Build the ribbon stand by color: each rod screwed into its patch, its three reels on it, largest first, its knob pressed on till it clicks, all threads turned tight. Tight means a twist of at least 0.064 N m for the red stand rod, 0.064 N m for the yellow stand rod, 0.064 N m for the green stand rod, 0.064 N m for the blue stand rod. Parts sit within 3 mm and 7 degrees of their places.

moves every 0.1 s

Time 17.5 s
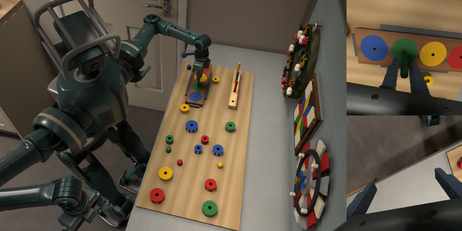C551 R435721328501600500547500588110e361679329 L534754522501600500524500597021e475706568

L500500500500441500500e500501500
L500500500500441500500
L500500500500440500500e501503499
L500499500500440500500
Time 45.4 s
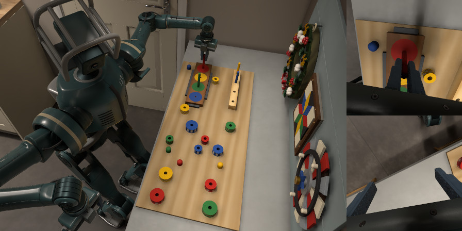C551 R435721328501600500547500588110e361679329 L543753558500600500589499455011e469704569

L501502500500559501500
L501502500500559500500
L500502500500559500500e500500500
L500502500500555500510
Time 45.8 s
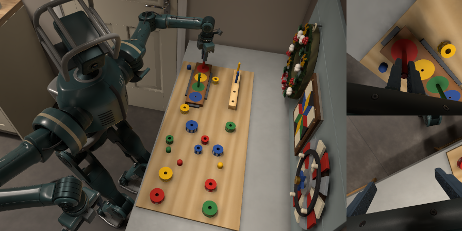C551 R435721328501600500547500588110e361679329 L543753558500600500524500403012e469704569

L500502500500536500500
hold
L500500500500502500500
L500500500500496500500
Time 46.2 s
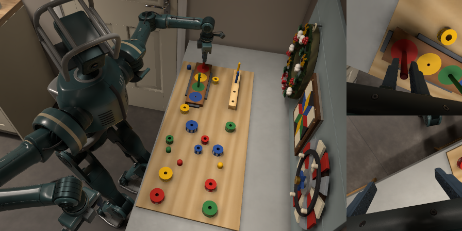C551 R435721328501600500547500588110e361679329 L543754558500600500504500400021e469703569

L500500500500476500500e500502500
L500500500500454500500
L500499500500443500500e499502500
L500499500500441500500
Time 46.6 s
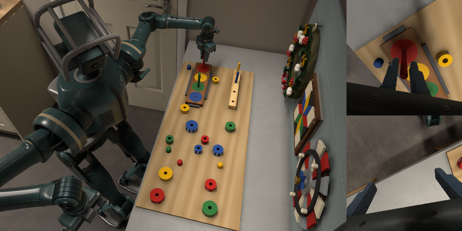C551 R435721328501600500547500588110e361679329 L543754558500600500564499423021e469704569

L500500500500440500500e499501500
L500500500500441500500
L500500500501440500500e499502500
L500500500501440500500
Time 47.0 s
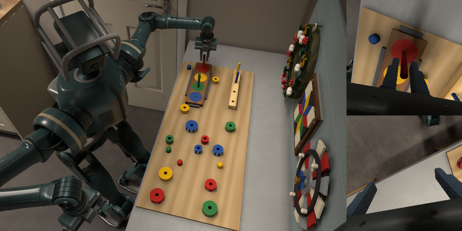C551 R435721328501600500547500588110e361679329 L543754558500600500599500489021e469704569

L500500500500440500500e500502500
L500500500500440500500
L500500500500440500500e499502500
L500500500500441500500
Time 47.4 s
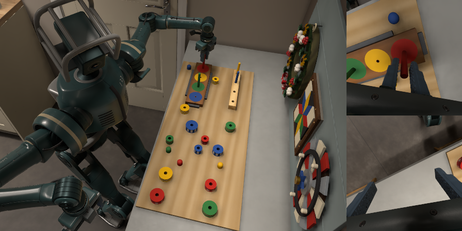C551 R435721328501600500547500588110e361680329 L543754558500600500564500576021e469705569

L500500500500440500500e499502500
L500500500500440500500
L500499500500441500500e499502500
L500499500501440500500
